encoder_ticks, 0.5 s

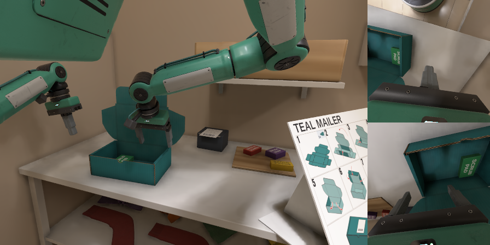R joints 64 33 -101 106 37 -77 102, 545 -127 119, 38 -10 -92, 28 96 1, 93. L joints 24 8 -12 89 25 -106 1, 602 181 132, 3 -22 -98, 27 94 -20, 0. Torso joints 818. Base. Camera -163 -215 377, 97 -1 -26, -1 -100 2
2781,2419,901,3256,2472,1174,3212,93,2318,2134,1913,3066,2329,839,2060,0,818,0,0,2048

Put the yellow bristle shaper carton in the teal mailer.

2784,2668,864,3372,2445,1286,3136,93,2318,2134,1912,3065,2329,839,2060,2,818,0,0,2048
